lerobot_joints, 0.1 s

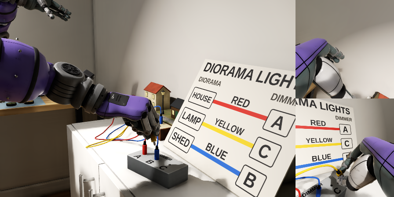R joints 89 99 -76 103 26 -31 106, 513 -574 923, 53 4 -85, 58 -74 33, 0, tips 16 37 124, 21 57 126, 7 45 63, -10 43 56. L joints 121 50 -45 131 54 -101 119, 517 139 1211, 59 -54 -60, -74 -66 -13, 96, tips 15 12 123, 21 -106 124, 4 -106 125, -13 -107 122. Torso joints 356. Base. Camera 163 -1159 1159, 49 84 -22, 86 -51 0
{"right_j1.pos": 89.5, "right_j2.pos": 99.2, "right_j3.pos": -75.7, "right_j4.pos": 102.9, "right_j5.pos": 26.3, "right_j6.pos": -31.3, "right_j7.pos": 106.2, "right_grip.pos": 0, "right_thumb_x.pos": 16.4, "right_thumb_y.pos": 37.4, "right_thumb_z.pos": 124.0, "right_index_x.pos": 20.8, "right_index_y.pos": 57.5, "right_index_z.pos": 125.6, "right_middle_x.pos": 6.8, "right_middle_y.pos": 44.8, "right_middle_z.pos": 62.8, "right_ring_x.pos": -9.8, "right_ring_y.pos": 42.8, "right_ring_z.pos": 55.5, "left_j1.pos": 121.0, "left_j2.pos": 50.1, "left_j3.pos": -45.5, "left_j4.pos": 130.6, "left_j5.pos": 53.5, "left_j6.pos": -100.6, "left_j7.pos": 118.9, "left_grip.pos": 100, "left_thumb_x.pos": 15.1, "left_thumb_y.pos": 12.0, "left_thumb_z.pos": 123.1, "left_index_x.pos": 21.1, "left_index_y.pos": -105.6, "left_index_z.pos": 124.2, "left_middle_x.pos": 4.0, "left_middle_y.pos": -106.2, "left_middle_z.pos": 125.3, "left_ring_x.pos": -12.6, "left_ring_y.pos": -106.9, "left_ring_z.pos": 121.5, "t1.pos": 356.0, "forward.pos": 0.0, "left.pos": 0.0, "turn_left.pos": 0.0}

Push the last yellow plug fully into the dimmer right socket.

{"right_j1.pos": 90.6, "right_j2.pos": 98.5, "right_j3.pos": -77.9, "right_j4.pos": 100.0, "right_j5.pos": 25.3, "right_j6.pos": -28.7, "right_j7.pos": 116.2, "right_grip.pos": 0, "right_thumb_x.pos": 17.2, "right_thumb_y.pos": 53.1, "right_thumb_z.pos": 118.1, "right_index_x.pos": 19.3, "right_index_y.pos": 40.6, "right_index_z.pos": 118.5, "right_middle_x.pos": 6.8, "right_middle_y.pos": 44.8, "right_middle_z.pos": 62.8, "right_ring_x.pos": -9.8, "right_ring_y.pos": 42.8, "right_ring_z.pos": 55.5, "left_j1.pos": 121.0, "left_j2.pos": 50.1, "left_j3.pos": -45.5, "left_j4.pos": 130.6, "left_j5.pos": 53.5, "left_j6.pos": -100.6, "left_j7.pos": 118.9, "left_grip.pos": 100, "left_thumb_x.pos": 15.1, "left_thumb_y.pos": 12.0, "left_thumb_z.pos": 123.1, "left_index_x.pos": 21.1, "left_index_y.pos": -105.6, "left_index_z.pos": 124.2, "left_middle_x.pos": 4.0, "left_middle_y.pos": -106.2, "left_middle_z.pos": 125.3, "left_ring_x.pos": -12.6, "left_ring_y.pos": -106.9, "left_ring_z.pos": 121.5, "t1.pos": 356.0, "forward.pos": 0.0, "left.pos": -0.2, "turn_left.pos": 0.0}
